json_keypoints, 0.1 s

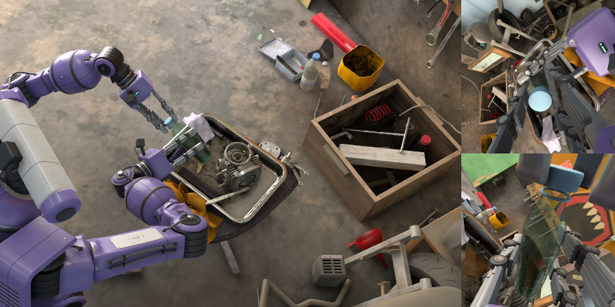R 718 115 584, 98 21 0, 14 -67 73, 46. L 667 170 661, 43 -62 -66, -86 -5 -51, 32. Camera 251 -699 2062, 32 41 -85, 86 -50 9
{"right": {"points": [600.5, 89.8, 584.2, 713.2, 136.7, 560.2, 722.6, 92.7, 608.0]}, "left": {"points": [615.8, 244.5, 740.1, 645.0, 168.8, 648.0, 689.3, 171.3, 674.5]}}

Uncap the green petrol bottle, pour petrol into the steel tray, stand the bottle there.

{"right": {"points": [601.1, 89.8, 584.4, 714.5, 133.2, 563.0, 722.7, 95.3, 604.3]}, "left": {"points": [619.1, 247.0, 742.7, 654.2, 164.2, 660.7, 689.6, 179.7, 669.8]}}
